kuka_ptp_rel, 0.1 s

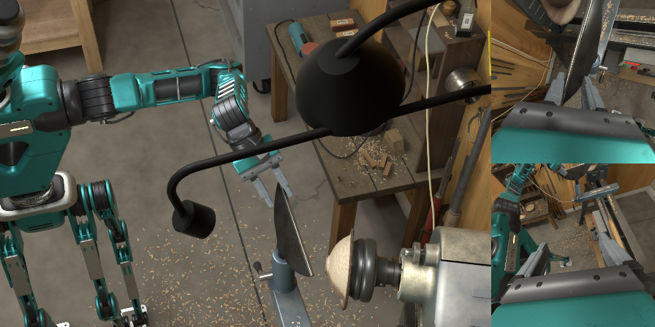R joints 89 43 -35 109 -58 89 -4, 343 -87 1315, 3 79 -61, 100 -6 -4, 94. L joints -44 73 72 118 -115 94 7, 356 556 1115, 47 35 -81, 11 -93 -34, 35. Torso joints 229. Camera 1223 304 2279, -63 14 -76, 24 97 -3

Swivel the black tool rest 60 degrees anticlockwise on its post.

R: PTP_REL {A1 0.10, A2 -0.14, A3 -0.10, A4 -0.01, A5 -0.09, A6 -0.02, A7 0.10}
L: PTP_REL {A1 -0.02, A2 -0.07, A3 -0.03, A4 -0.12, A5 0.00, A6 -0.11, A7 -0.12}
L: GRIP(50.9)
